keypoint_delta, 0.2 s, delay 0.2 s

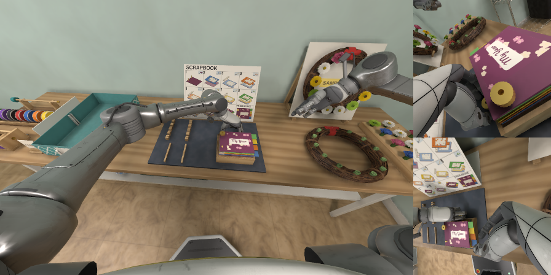R 346 334 428, -84 35 -43, 5 82 57, 5, tips 16 35 135, 17 66 135, 7 47 80, -11 44 71. L 124 543 498, 0 100 0, -100 0 9, 36, tips 14 -25 134, 26 -77 135, 7 -77 135, -11 -44 71. Base. Head -3 48. Camera 569, 0 75 67, 100 0 0

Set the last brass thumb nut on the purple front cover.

R500500500499496497500503503t500500500i500500500m500500500r500500500 L500500500512499498487499500t501495500i500507500m500509500r500500500 B500500500
